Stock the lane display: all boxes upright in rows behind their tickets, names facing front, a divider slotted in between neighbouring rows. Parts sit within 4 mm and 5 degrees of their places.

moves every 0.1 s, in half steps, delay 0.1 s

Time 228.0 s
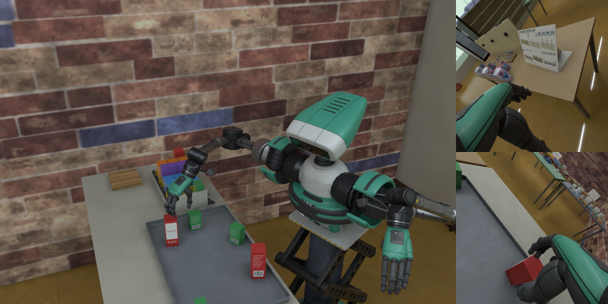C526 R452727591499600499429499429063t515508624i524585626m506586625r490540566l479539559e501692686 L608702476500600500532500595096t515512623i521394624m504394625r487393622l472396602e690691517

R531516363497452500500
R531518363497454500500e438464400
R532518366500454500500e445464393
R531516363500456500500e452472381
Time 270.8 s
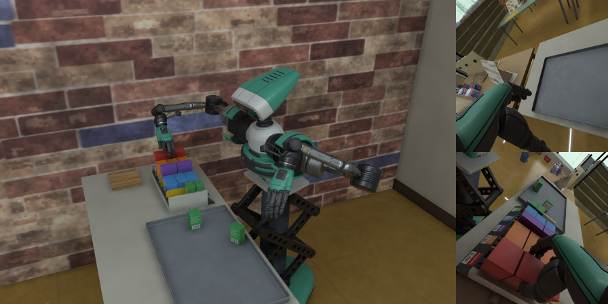C526 R424731729501600501537501407046t515515624i524576626m506576625r490540563l479539557e480691794 L540702564500600500548500588096t515512623i521394624m504394625r487393622l472396602e628691591

Rt501513498i499493499m500492498r500500498l500500498
Rt500504500i500498500m500497500r500500501l500499500
Rt500499500i500501500m500501500l500500501
R502500501t500499500i500502500m500502500
R502498501t500499500i500502500m500502500l500500501
R500490500t500498500i500502500m500502500
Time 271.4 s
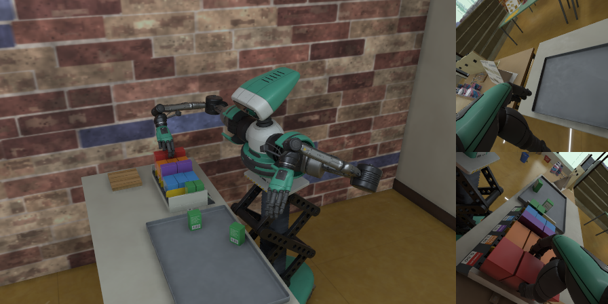C526 R424731729501600501536501407050t515513624i524578626m506578626r490540563l479540556e480691794 L540702564500600500548500588096t515512623i521394624m504394625r487393622l472396602e628691591

R498478499t500495500i500507500m500506500r500500501
R500464497t500495500i500507500m500507500r500500502l501500502
R499456492500496500500
R501464468500488500500r500500502
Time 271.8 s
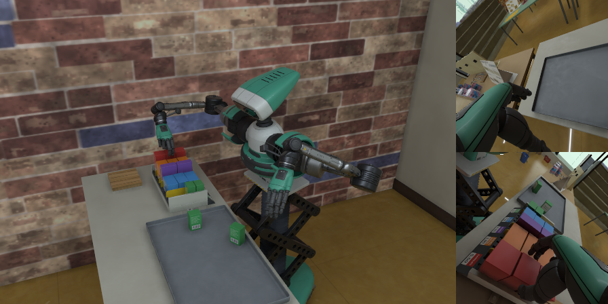C526 R424727729501600501537501407060t515509624i524584626m507584626r490540564l478539557e479691794 L540702564500600500548500588096t515512623i521394624m504394625r487393622l472396602e628691591

R502476438500478500500l500500501
R506486406500466500500
R508488383498456499500
R515494371498450499500
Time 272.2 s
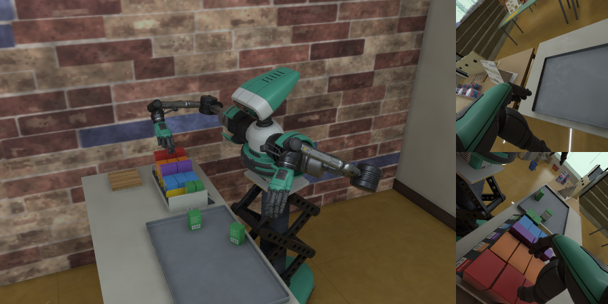C526 R424721715501600501553501415063t515508624i524586626m507586626r490540566l479539559e465689785 L540702564500600500548500588096t515512623i521394624m504394625r487393622l472396602e628691591

R519502369498450499500e413484413
R526506369499450502500
R530508372499448502500
R537514372497448500500
